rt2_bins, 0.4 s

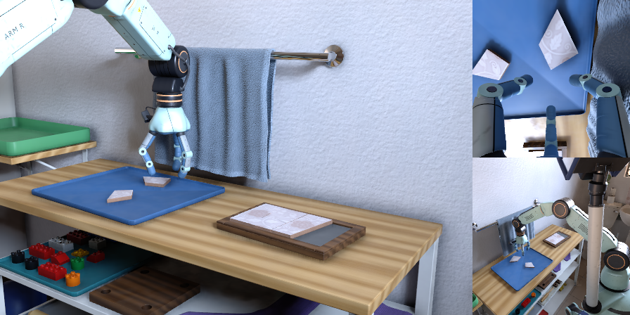R 490 349 56, -1 1 -100, 97 -25 -1, 67, tips 0 -42 146, 36 20 147, -36 21 147. Base. Camera -7 -793 369, 50 84 -22, 86 -51 1

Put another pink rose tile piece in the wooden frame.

0 122 171 128 127 125 144 133 128 128 128 128 128 128 128 128 128 128 128 128
